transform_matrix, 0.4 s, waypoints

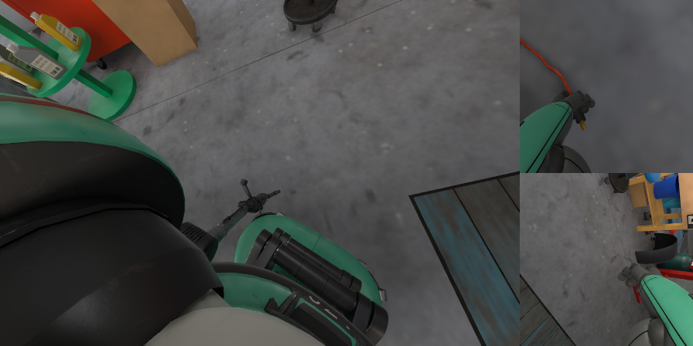R 458 -381 999, 22 -56 -80, 67 68 -30, 96, tips 15 -36 106, 21 130 107, 4 130 108, -13 131 104, -30 124 85. L 277 279 105, 65 -39 -65, 40 -55 73, 96, tips 15 36 106, 21 -130 107, 7 -130 108, -16 -131 105, -31 -125 83. Base. Head 35 50. Camera 253 44 980, 10 37 -92, 50 -82 -28
right matrix: -0.709 0.670 0.218 0.458 0.469 0.679 -0.564 -0.381 -0.526 -0.298 -0.796 0.999; gripper: 0.096; thumb: 0.015 -0.036 0.106; index: 0.021 0.130 0.107; middle: 0.004 0.130 0.108; ring: -0.013 0.131 0.104; little: -0.030 0.124 0.085
left matrix: 0.643 0.397 0.655 0.277 0.737 -0.553 -0.389 0.279 0.208 0.733 -0.648 0.105; gripper: 0.096; thumb: 0.015 0.036 0.106; index: 0.021 -0.130 0.107; middle: 0.007 -0.130 0.108; ring: -0.016 -0.131 0.105; little: -0.031 -0.125 0.083
base: 0.000 0.000 0.000
head: 0.611 0.871

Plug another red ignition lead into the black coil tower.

right matrix: -0.709 0.670 0.218 0.458 0.469 0.679 -0.564 -0.380 -0.526 -0.298 -0.796 0.999; thumb: 0.015 -0.037 0.106; index: 0.021 0.129 0.107; little: -0.031 0.125 0.083
left thumb: 0.014 0.036 0.107; index: 0.022 -0.130 0.107; middle: -0.006 -0.127 0.108; ring: -0.002 -0.131 0.104; little: -0.032 -0.124 0.084
head: 0.609 0.871
